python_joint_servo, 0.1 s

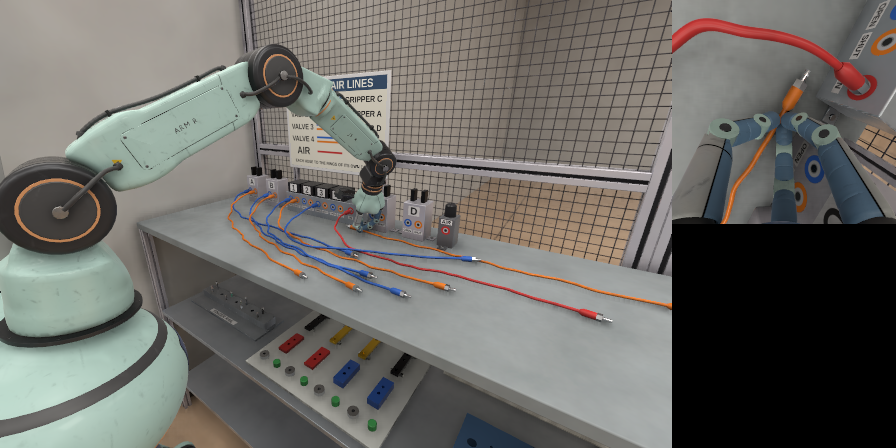R joints 12 51 69 34 48 -37, 663 -47 18, 26 35 -90, 96 0 27, 1, tips 0 -14 146, 6 2 149, -6 3 149. Torso joints 286. Base. Camera -121 -554 366, 74 58 -34, 61 -79 -2
arm.servo_j([0.214, 0.887, 1.202, 0.601, 0.833, -0.645])
arm.gripper.move(0.001)
arm.move_thumb(0.000, -0.014, 0.146)
arm.move_index(0.006, 0.002, 0.149)
arm.move_middle(-0.006, 0.003, 0.149)
torso.move(0.286)
base.move(0.000, 0.000, 0.000)

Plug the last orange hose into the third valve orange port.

arm.servo_j([0.213, 0.896, 1.198, 0.605, 0.826, -0.649])
arm.gripper.move(0.026)
arm.move_thumb(0.000, 0.008, 0.133)
arm.move_index(-0.029, -0.017, 0.119)
arm.move_middle(0.028, -0.017, 0.119)
